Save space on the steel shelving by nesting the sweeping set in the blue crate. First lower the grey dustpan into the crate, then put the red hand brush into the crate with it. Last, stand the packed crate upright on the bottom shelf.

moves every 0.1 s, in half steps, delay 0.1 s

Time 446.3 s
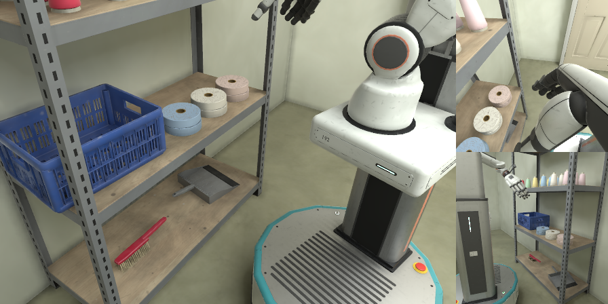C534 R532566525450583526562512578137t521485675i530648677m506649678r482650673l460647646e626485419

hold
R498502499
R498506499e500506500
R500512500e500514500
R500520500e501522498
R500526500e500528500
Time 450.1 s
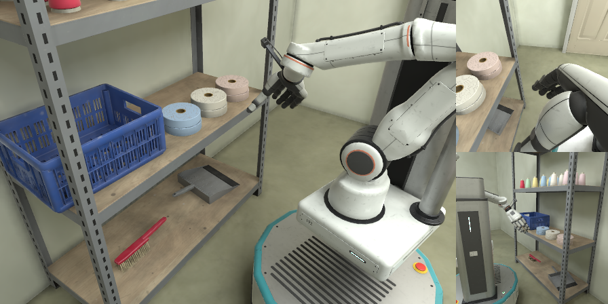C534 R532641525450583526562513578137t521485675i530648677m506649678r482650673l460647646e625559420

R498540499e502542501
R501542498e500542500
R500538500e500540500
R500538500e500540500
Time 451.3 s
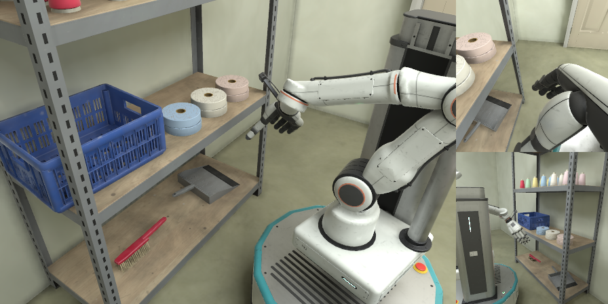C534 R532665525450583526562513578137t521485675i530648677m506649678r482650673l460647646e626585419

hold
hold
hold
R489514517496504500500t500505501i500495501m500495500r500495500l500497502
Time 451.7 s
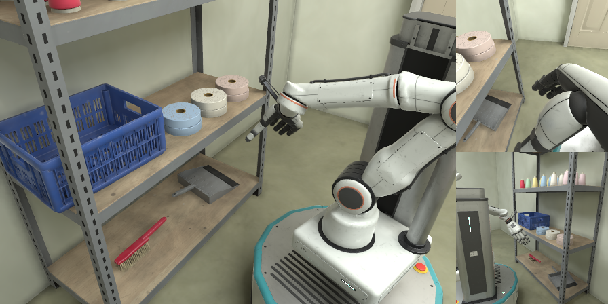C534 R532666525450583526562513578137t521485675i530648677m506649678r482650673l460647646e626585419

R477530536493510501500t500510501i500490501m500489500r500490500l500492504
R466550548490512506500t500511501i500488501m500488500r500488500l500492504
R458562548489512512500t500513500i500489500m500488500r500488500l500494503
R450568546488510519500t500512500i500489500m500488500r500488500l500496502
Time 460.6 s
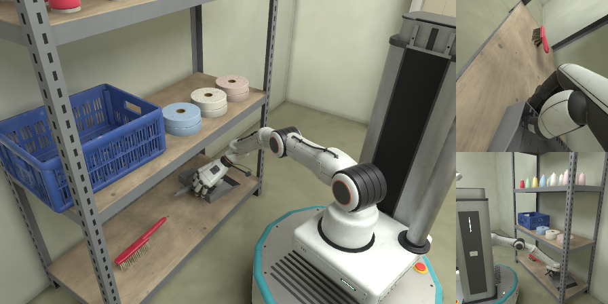C534 R474793582466593515430486430000t521554676i529574678m506576677r482576673l461575655e553677524

Rt504533486r501496498
Rt504531487i498483493r501496498
hold
Ri498482492
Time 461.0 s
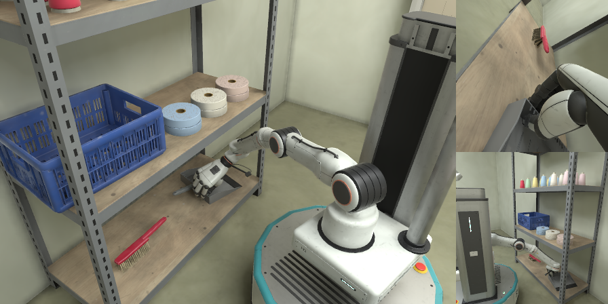C534 R474793582466593515430486430000t522557676i529575678m507575677r482575672l461573655e553677524

hold
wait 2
R500496500
R500488500
R500478500
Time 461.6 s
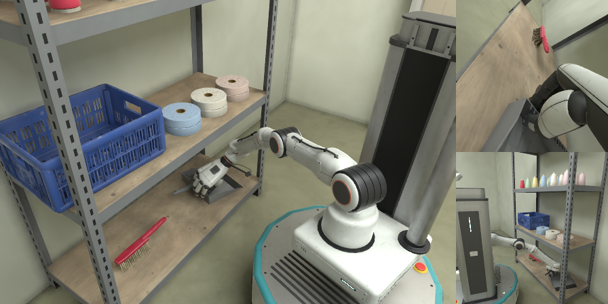C534 R474793582467593515430486430000t522557676i529575678m507575677r483574672l461573655e553676524

R502476496504502497500
R510478489508504493500
R518480482510504489500
R524480479511506488500
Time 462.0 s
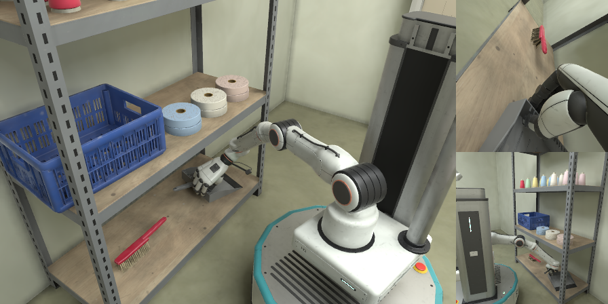C534 R477788581471594520428492431000t522557676i529575678m507574677r483573672l461573655e551661524

R529480474511506488500t503531487r500499500
R533478470512506486500
R534478468513506484500
R535478466515506483500
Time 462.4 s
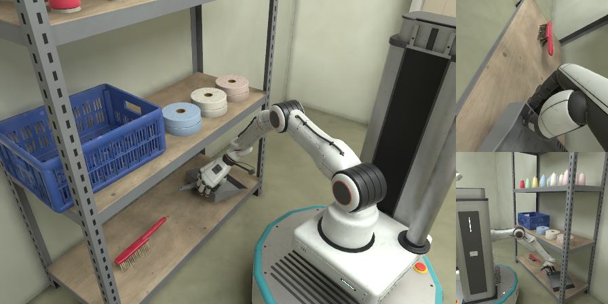C534 R483785576480594528424503435000t522556676i529575678m507574677r483573672l461573655e550643521

R532476469515506483500
R526478475513506484500
R515486488507504490500
R505494496
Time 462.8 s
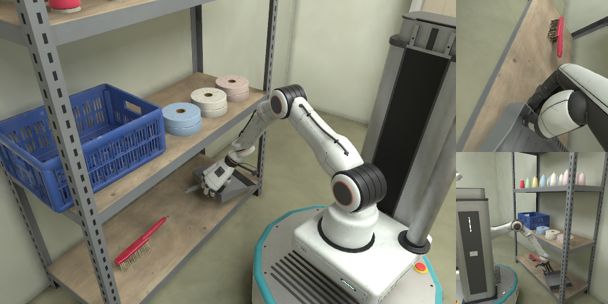C534 R490781571492592537423518439000t522556676i529575678m507574677r483573672l461573655e550631516

hold
hold
hold
R500496500503500499500
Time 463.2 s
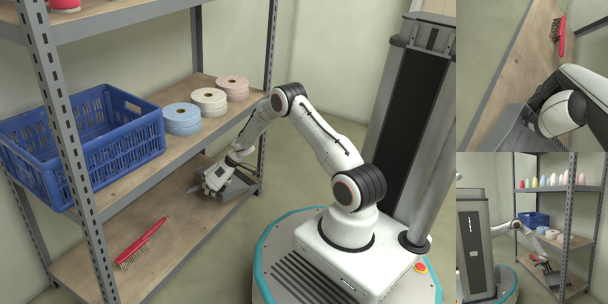C534 R490781571492592537423518439000t522556676i529575678m507574677r483573672l461573655e550631516

hold
R498496499
hold
hold
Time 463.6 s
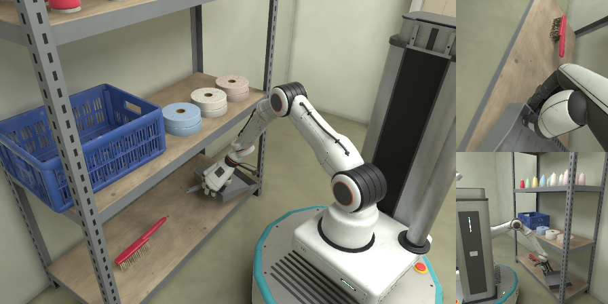C534 R490780570493592538423519439000t522556676i529575678m507574677r483573672l461573655e549630516

hold
R507478486500502500500
R517456471500506500500
R524436458500508500500
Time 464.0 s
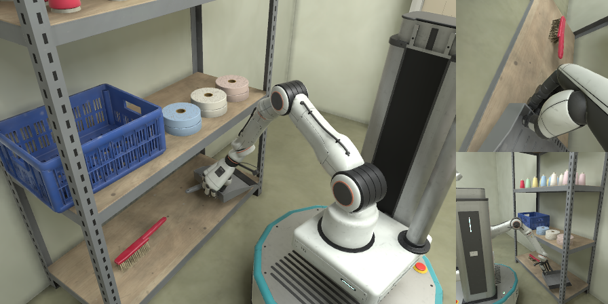C534 R493775566493592538421518441000t522556676i529575678m507574677r483573672l461573655e550625514

R528426449500510500500
R529418443498510499500
R532414442496512498500
R532414442496512498500
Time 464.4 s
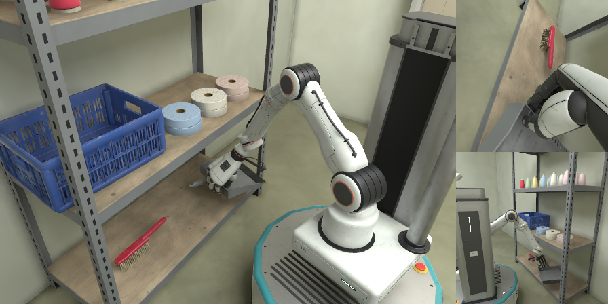C534 R499759556496593537417517447000t522556676i529575678m507574677r483573672l461573655e556606504

R530416441497512496500
R530416441498510495500
R530416441498510495500
R528416440497512496500
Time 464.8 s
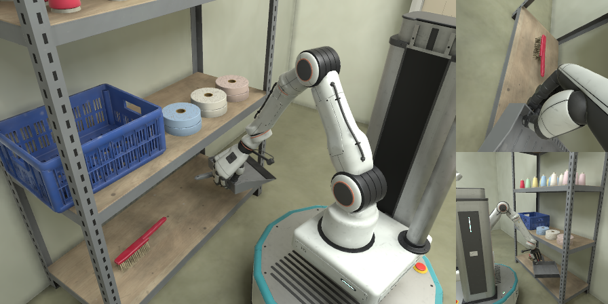C534 R505741543500593536413518454000t522556676i529575678m507574677r483573672l461573655e565590488

R528414440496512495500
R527416442496510494500
R526418444496510494500
R524420445498510495500
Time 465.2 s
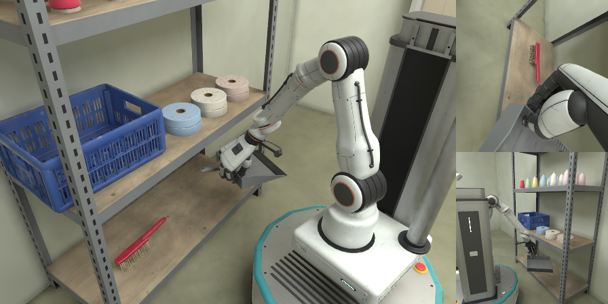C534 R512722531505594533410519460000t522556676i529575678m507574677r483573672l461573655e576579468

R521426450498510495500
R519430454496508494500
R516432455496508494500
R513434457497508492500
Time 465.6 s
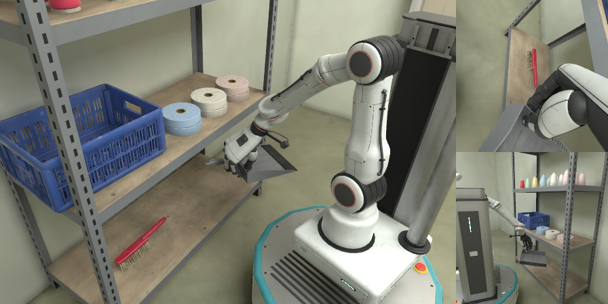C534 R516707520510595531408521466000t522556676i529575678m507574677r483573672l461573655e587574451

R512430459497508492500
R510430458496508494500
R506428458496508494500
R500424460497506492500
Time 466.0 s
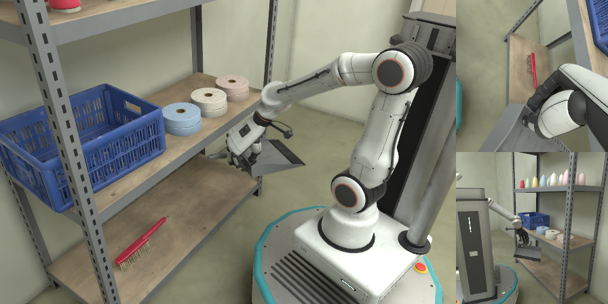C534 R519692511515595528407523471000t522556676i529575678m507574677r483573672l461573655e598575438

R493416461497506492500
R483410462498506495500
R473404464
R463402467501502498500
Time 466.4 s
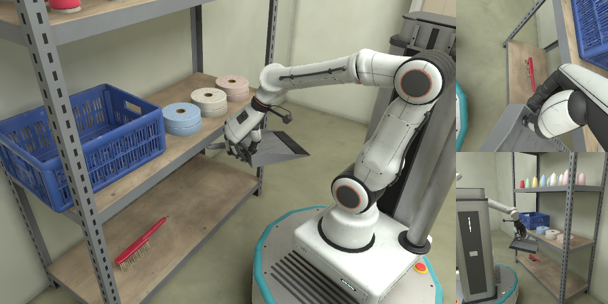C534 R516674502519595526407526473000t522556676i529575678m507574677r483573672l461573655e607576432

R457402469
R452404471503500499500
R449406472505496503500
R446412470506492505500
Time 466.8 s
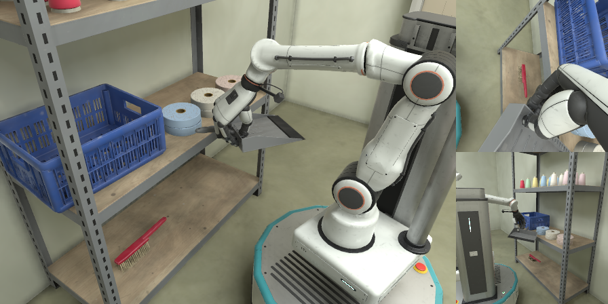C534 R506654496518594529407526473000t522556676i529575678m507574677r483573672l461573655e609576433

R442414468507488508500
R440422467508484511500
R435426465509482513500
R432432461507478513500
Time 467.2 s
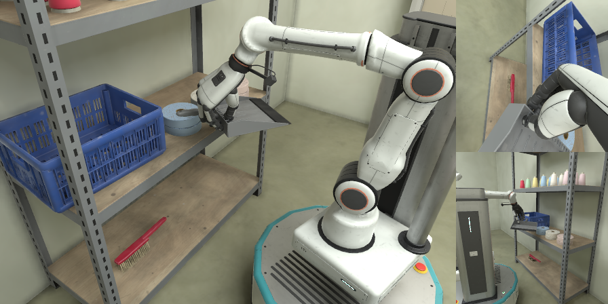C534 R492636489507593536409520464000t522556676i529575678m507574677r483573672l461573655e608576437

R431442463505478512500
R438454468504480509500
R444462469503480508500
R451470473504482506500t502532486i500483493
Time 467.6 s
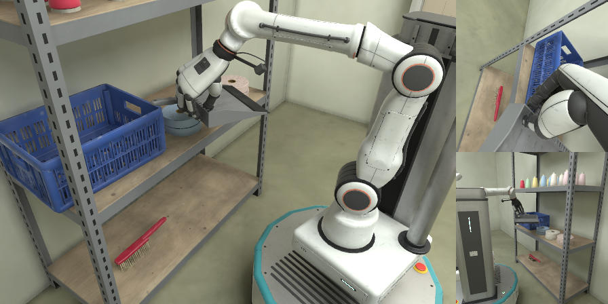C534 R477625481495592539414516451000t522556676i529575678m507574677r483573672l461573655e602575441

R459478479502486505500
R477488488501492503500
Ri498485494
hold
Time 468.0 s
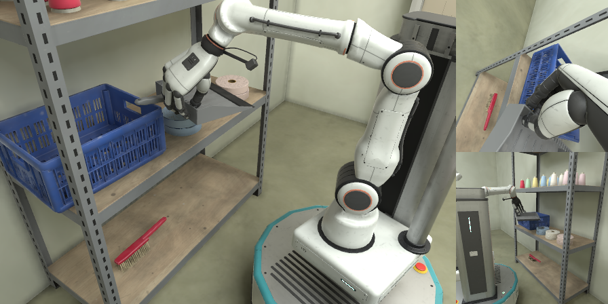C534 R471623479490592539418515445000t522556676i531574678m507575677r482574672l461573655e598574443

hold
hold
R501498498502500501500
R488492496504498502500
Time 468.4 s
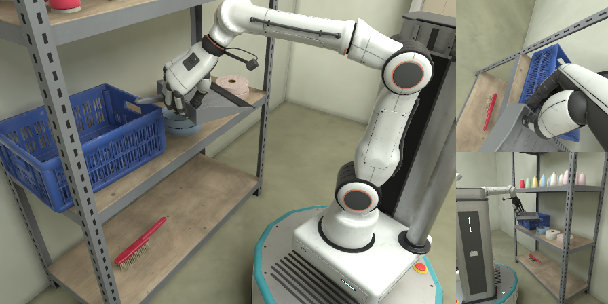C534 R471623479490592539418514445000t522556676i531575678m507575677r482574672l461573655e599574443

R471482492506496505500
R450476483507492504500
R437478474508488502500
R428484470507486499500
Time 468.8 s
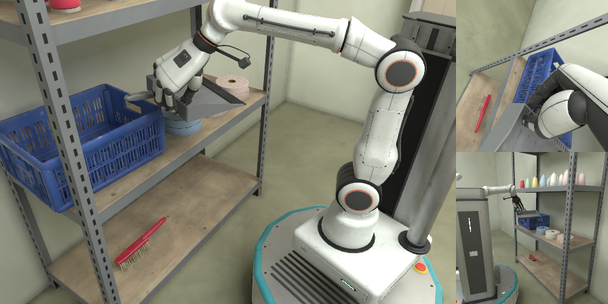C534 R461619475486590542420515441000t522556676i531575678m507575677r482574672l461573655e592574445

R423486465505482498500
R424490464504480500500
R426494464505478503500
R426494464508478506500
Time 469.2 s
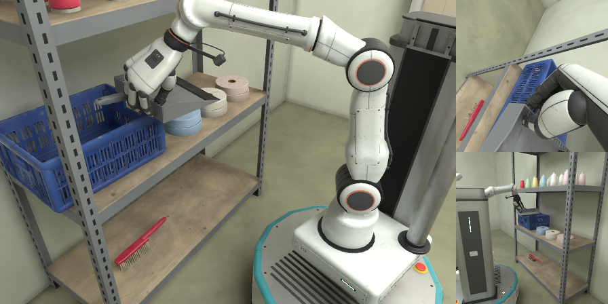C534 R444617468481588543430518431000t522556676i531575678m507575677r482574672l461573655e575576448

R425492466509480509500
R425490471511480514500
R426490473511482522500
R428488479511486526500
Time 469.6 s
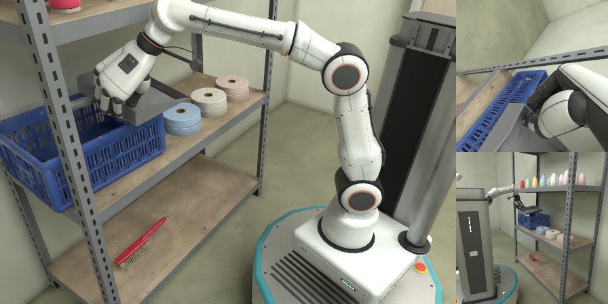C534 R424615460464581545440517422000t522556676i531575678m507575677r483573672l461573655e564578448

R427484485511488531500
R432486492508494533500
R437488499502498535500
R442498508495504531500
